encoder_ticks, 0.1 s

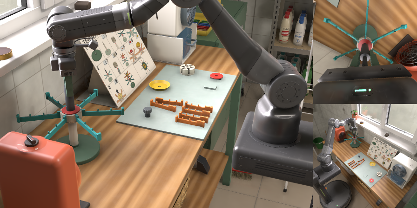R joints -25 52 48 0 80 166, 684 216 232, 0 0 -100, -62 78 0, 27. Torso joints 537. Base. Camera 2 1255 859, 31 -82 -49, -94 -35 1
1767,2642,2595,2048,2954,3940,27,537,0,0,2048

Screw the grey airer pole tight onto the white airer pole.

1766,2644,2593,2047,2956,3935,38,537,0,0,2048
